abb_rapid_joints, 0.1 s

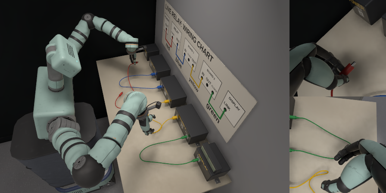R joints 150 92 -114 122 -106 99 -26, 499 -271 194, 58 38 -72, -37 -66 -65, 46, tips 13 10 104, 17 69 105, 4 69 105. L joints 135 72 -118 102 -114 105 -69, 555 294 103, 8 -23 -97, 8 -97 23, 6, tips 13 -28 104, 17 -49 105, 3 -45 105. Torso joints 122. Base. Camera 335 -694 926, 18 62 -76, 96 -29 -1
T_ROB_R: MoveAbsJ [150.2,92.1,-114.5,122.4,-106.0,99.2,-25.9], vmax, fine, tool0;
T_ROB_R: g_MoveTo 46.3;
T_ROB_R: Set_thumb [12.9,9.9,104.4];
T_ROB_R: Set_index [17.3,68.8,105.4];
T_ROB_R: Set_middle [3.7,68.8,105.1];
T_ROB_L: MoveAbsJ [134.6,71.6,-118.4,101.8,-114.0,104.9,-69.0], vmax, fine, tool0;
T_ROB_L: g_MoveTo 6.0;
T_ROB_L: Set_thumb [13.1,-28.1,104.4];
T_ROB_L: Set_index [16.8,-48.6,104.6];
T_ROB_L: Set_middle [2.6,-44.8,105.1];
Set_torso [121.5];
Set_base [0.0,0.0,0.0];

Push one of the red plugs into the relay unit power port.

T_ROB_R: MoveAbsJ [150.1,92.1,-114.5,122.4,-106.0,99.1,-25.9], vmax, fine, tool0;
T_ROB_R: g_MoveTo 46.8;
T_ROB_R: Set_thumb [13.0,9.4,104.6];
T_ROB_R: Set_middle [3.7,68.9,105.1];
T_ROB_L: MoveAbsJ [128.7,72.3,-117.9,100.8,-115.7,97.2,-69.2], vmax, fine, tool0;
T_ROB_L: g_MoveTo 0.0;
T_ROB_L: Set_thumb [14.1,-43.9,99.0];
T_ROB_L: Set_index [16.7,-39.6,101.1];
T_ROB_L: Set_middle [3.4,-39.2,102.3];
